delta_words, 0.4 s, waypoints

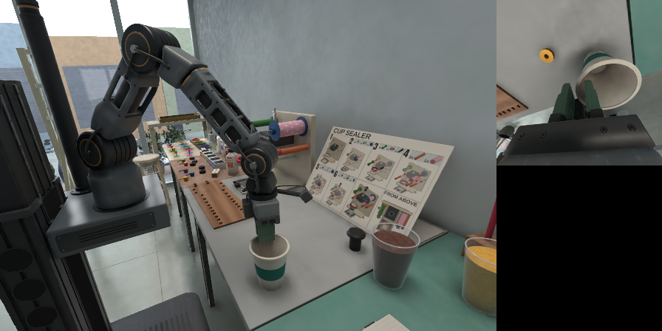R 18 341 490, 1 100 0, 16 0 -99, 20. Base. Camera 452, -2 32 95, 100 7 0

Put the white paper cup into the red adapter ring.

R up 1 tipright 1 close 5 B500500500
